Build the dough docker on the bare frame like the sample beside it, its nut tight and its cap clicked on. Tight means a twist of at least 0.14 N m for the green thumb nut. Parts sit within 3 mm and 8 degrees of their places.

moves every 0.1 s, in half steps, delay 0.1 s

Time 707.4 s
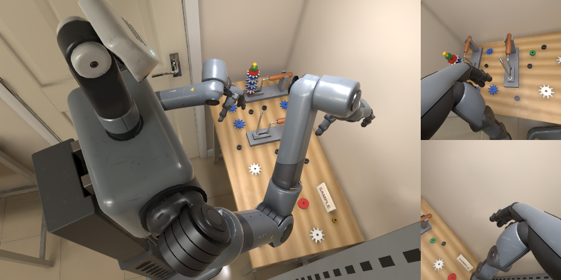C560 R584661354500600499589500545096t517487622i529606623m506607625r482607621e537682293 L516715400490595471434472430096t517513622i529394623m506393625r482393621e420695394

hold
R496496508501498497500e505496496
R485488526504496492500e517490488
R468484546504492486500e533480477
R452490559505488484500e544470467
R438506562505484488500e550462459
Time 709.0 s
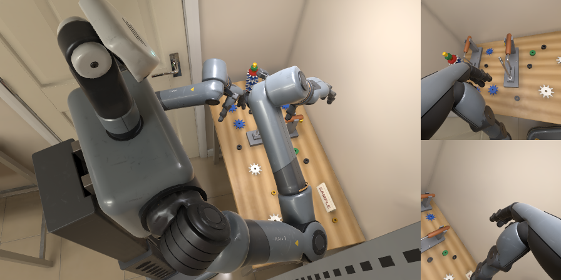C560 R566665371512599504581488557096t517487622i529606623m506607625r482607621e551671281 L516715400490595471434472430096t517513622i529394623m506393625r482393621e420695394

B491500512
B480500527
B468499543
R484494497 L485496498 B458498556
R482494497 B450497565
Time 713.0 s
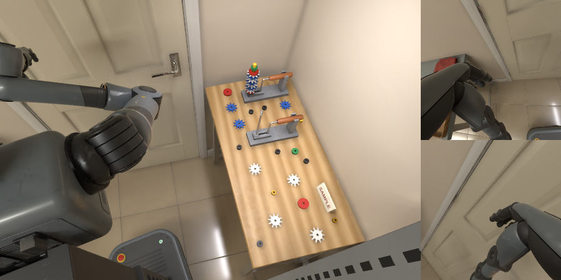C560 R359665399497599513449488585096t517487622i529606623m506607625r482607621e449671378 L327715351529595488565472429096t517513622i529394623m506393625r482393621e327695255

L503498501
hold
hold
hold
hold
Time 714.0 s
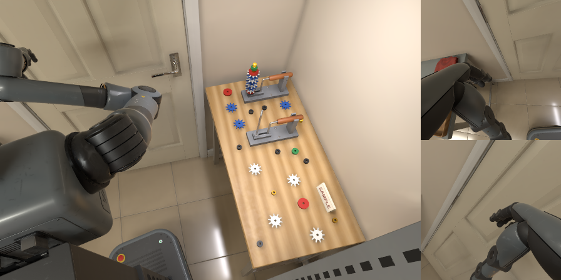C560 R359665399497599513448488585096t517487622i529606623m506607625r482607621e449671378 L327715352529595488565472430096t517513622i529394623m506393625r482393621e327695255

B503500494
B505500488
B508500481
B511500475
B513500470
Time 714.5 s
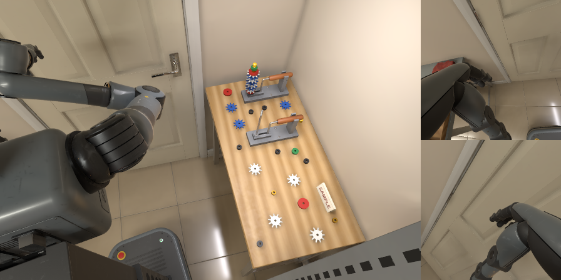C560 R363665402498599513452488587096t517487622i529606623m506607625r482607621e452671378 L329715356528595487562472427096t517513622i529394623m506393625r482393621e325695260

L501500504 B516500466
R503500501 B519499460
B521499454
B523499450
B525499446
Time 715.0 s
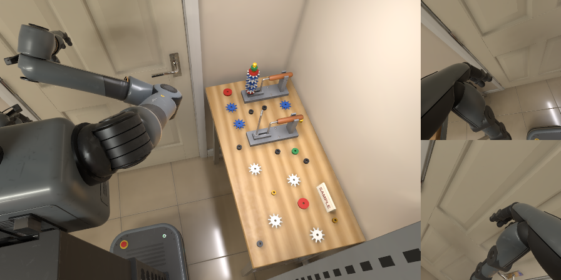C560 R382665419500599513467488594096t517487622i529606623m506607625r482607621e464671379 L340715379526595482549472417096t517513622i529394623m506393625r482393621e320695283

L503500501 B527499439
B528499436
R503500501 B530498431
B532498427
B533498424
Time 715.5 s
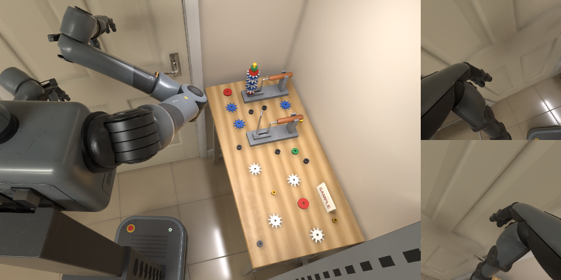C560 R414665436503599513492488599096t517487622i529606623m506607625r482607621e482671378 L363715409521595477526472408096t517513622i529394623m506393625r482393621e320695318

L504500501 B534498423
R504500499 B535497420
B536497417
B535497417
B536497417
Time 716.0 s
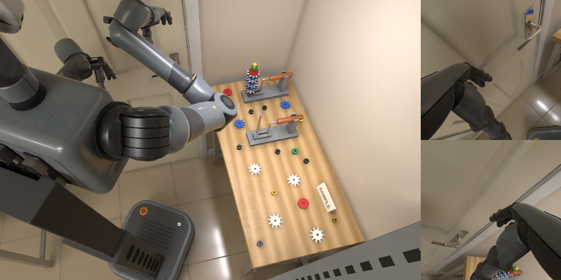C560 R457665446507599511522488597096t517487622i529606623m506607625r482607621e504671369 L400715435512595471497471404096t517513622i529394623m506393625r482393621e331695362

B536497417
L502500499 B535497418
B535497419
B534497421
B534497423
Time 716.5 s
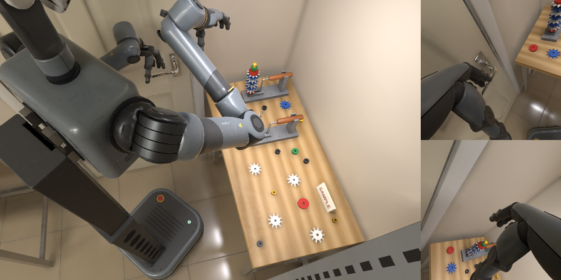C560 R498665443510599508549488586096t517487622i529606623m506607625r482607621e523671354 L441715448504595469470471409096t517513622i529394623m506393625r482393621e357695402

B533497425
B531497430
B529497434
B528498439
L497498499 B526498444
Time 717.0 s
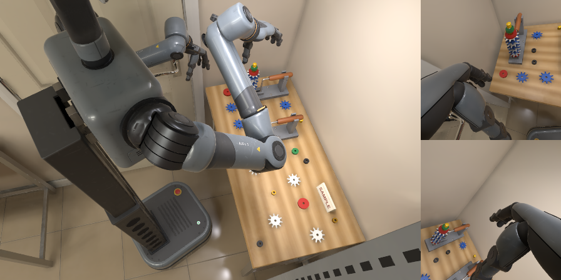C560 R540665425512599505574488567096t517487622i529606623m506607625r482607621e535671335 L487715449494595469443471423096t517513622i529394623m506393625r482393621e389695429

B523498449
R496500501 B521498452
B519498458
B517499464
B515499469
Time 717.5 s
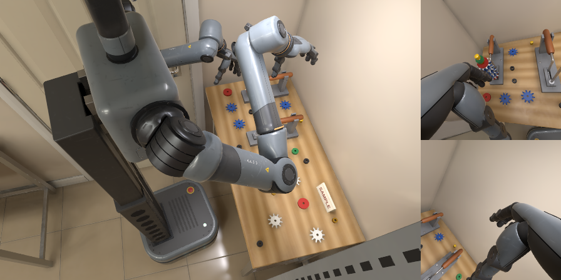C560 R562665409512599503585488551096t517487622i529606623m506607625r482607621e540671321 L515715442488595471429471436096t517513622i529394623m506393625r482393621e417695442

R498498501 L496500501 B512499474
B509499480
B506499486
R496498501 B503499491
hold
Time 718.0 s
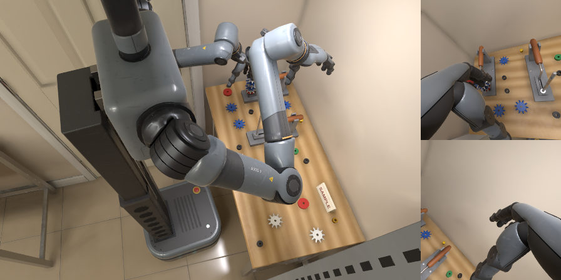C560 R571665401513599502589488544096t517487622i529606623m506607625r482607621e542671314 L526715438486595472424471441096t517513622i529394623m506393625r482393621e430695446

hold
hold
hold
hold
L500500500
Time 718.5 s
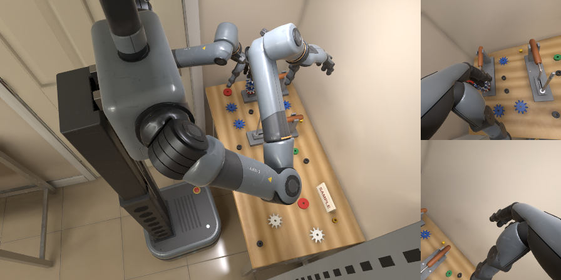C560 R571665401513599502589488544096t517487622i529606623m506607625r482607621e542671314 L526715437486595472424472442096t517513622i529394623m506393625r482393621e431695446

hold
hold
B500500500
Rm500497500
Rm500480498r501487502
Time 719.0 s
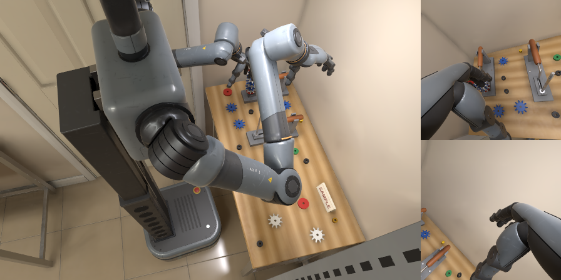C560 R571665401513599502589488544096t517487622i529606623m506607625r482607621e541671314 L526715437486595472424472442096t517513622i529394623m506393625r482393621e431695446

Rm500453484r503461495
Ri500499500m500444461r505440469
Rm500460455r504449451
Rm500484468r501475455
Rr500494475
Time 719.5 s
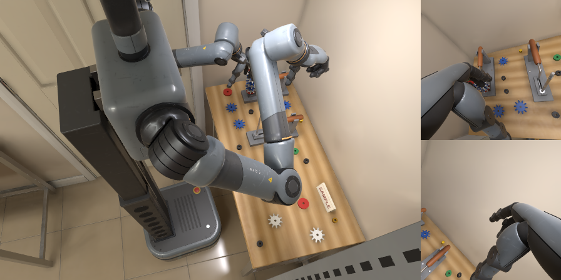C560 R571665401513599502589488544071t517487622i529605624m506545583r487542584e541671314 L526715437486595472424472442096t517513622i529394623m506393625r482393621e431695446

Rm500500496r500500491
Rt500501500i500497501r500500496
R504506486t500506502i499488502m500500499 L496506514498496501500
R511516467503502501500t500512502i499484499 L489516533495490504500
R513538450505510503500t500514501i499487497 L484526549490484507500
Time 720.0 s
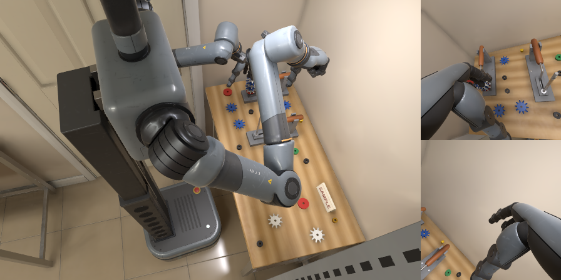C560 R572666399513599502589488544064t517490623i528597625m506544575r487540567e541671312 L526716439486595471425470441096t517513622i529394623m506393625r482393621e430695446

R516562436508518506500t500510499i499490490 L480532563488478510500
R512578433511520507500t500508495i499489486 L478534570487474512500
R509582434513522507500t500511487i499489488 L477534572487474512500
R505584437513522507500t500511485i499489493 L481532565488476510500
R500584441511522507500t500510488i499491498e431522434 L483526554492482507500
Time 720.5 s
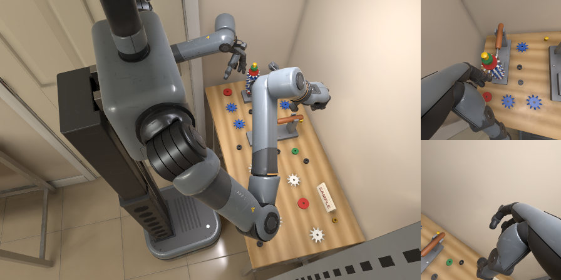C560 R575685382508599510596489526033t517511616i527576610m506544575r487540567e528681295 L521725457484589457443456431096t517513622i529394623m506393625r482393621e428695445

R498586440510522505500t500510495i500495500e430516436 L490516535495488504500
R496586440510522505500t500506500i500499500e425514442
R493588439513522507500t500506499i499492498m500500498r500500499e422510451
R490588442513522507500t500500499i500498500m500499500r500501500e421506456 L499498498
R486590443511522507500t500502499m500500501r500500501e423504463
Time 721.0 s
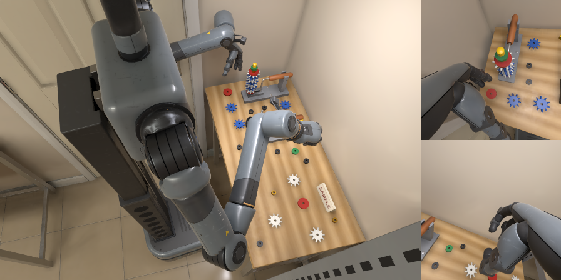C560 R573708366505598519600493505016t517522608i526566608m506544574r487540566e507685278 L519728462485587452450452428096t517513622i529394623m506393625r482393621e428695445

R485588446511524507500t500503499i500498499m500500501r500501500e428502470
R484590449513524507500t500499500i500502500r500499500
R481590452513522507500t500500501r500499500
R479590452511522507500t500500501i500503501r500499500
R477590453510522505500
